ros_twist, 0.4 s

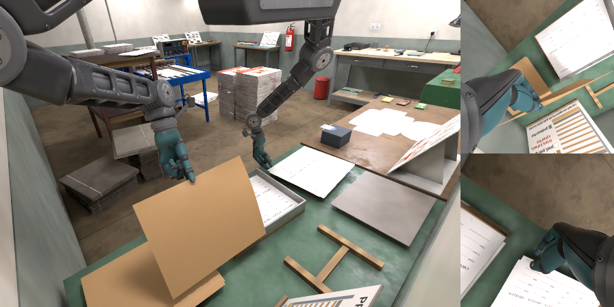R 151 -205 856, -82 -5 -56, 57 -7 -82, 7, tips 15 31 125, 16 62 125, 6 44 75, -10 40 66. L 5 266 1108, -87 4 -49, -49 -6 87, 0, tips 15 -40 126, 16 -54 126, 7 -44 66, -10 -42 59. Base. Camera -438 484 1465, 67 -53 -51, -64 -77 -4

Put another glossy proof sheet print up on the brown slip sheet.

right_twist: {linear: {x: 0.000, y: 0.000, z: 0.000}, angular: {x: 0.00, y: 0.00, z: 0.00}}
right_gripper: {position: 0.007}
right_thumb: {thumb_x: 0.000, thumb_y: 0.000, thumb_z: 0.000}
right_index: {index_x: 0.000, index_y: 0.000, index_z: 0.000}
right_middle: {middle_x: 0.000, middle_y: 0.000, middle_z: 0.000}
right_ring: {ring_x: 0.000, ring_y: 0.000, ring_z: 0.000}
left_twist: {linear: {x: 0.030, y: -0.242, z: -0.006}, angular: {x: 0.00, y: -0.04, z: -0.06}}
left_gripper: {position: 0.000}
left_thumb: {thumb_x: 0.000, thumb_y: 0.000, thumb_z: 0.000}
left_index: {index_x: 0.000, index_y: 0.000, index_z: 0.000}
left_middle: {middle_x: 0.000, middle_y: 0.000, middle_z: 0.000}
left_ring: {ring_x: 0.000, ring_y: 0.000, ring_z: 0.000}
cmd_vel: {linear: {x: 0.000, y: 0.000}, angular: {z: 0.000}}
